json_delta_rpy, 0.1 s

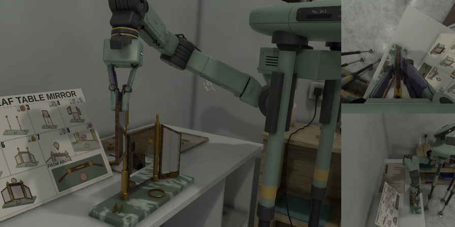R 212 582 281, -20 15 -97, 66 75 -2, 7. Base. Camera -483 946 428, 79 -58 -21, -58 -81 5

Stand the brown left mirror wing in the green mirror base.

{"arm": {"position": {"x": 0.3, "y": 1.1, "z": -2.7}, "rotation": {"roll": -0.6, "pitch": 0.7, "yaw": 0.0}, "grip": 0.00}}
